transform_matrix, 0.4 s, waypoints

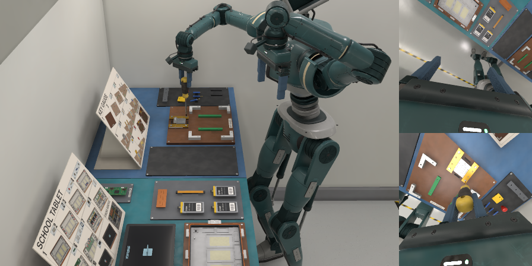R 373 -363 195, 0 -1 -100, 50 -86 1, 31. L 359 379 521, 0 0 -100, 0 -100 0, 110. Base. Camera 960 1428 1109, -29 -80 -53, -94 34 0
right matrix: 0.864 0.504 0.000 0.373 0.504 -0.864 -0.008 -0.363 -0.004 0.007 -1.000 0.195; gripper: 0.031
left matrix: 1.000 0.000 0.001 0.359 0.000 -1.000 0.000 0.379 0.001 0.000 -1.000 0.521; gripper: 0.110
base: 0.000 0.000 0.000

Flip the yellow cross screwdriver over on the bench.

right matrix: 0.919 0.394 -0.001 0.373 0.394 -0.919 -0.008 -0.363 -0.004 0.008 -1.000 0.192; gripper: 0.022
left matrix: 1.000 0.000 0.000 0.360 0.000 -1.000 0.000 0.379 0.000 0.000 -1.000 0.521
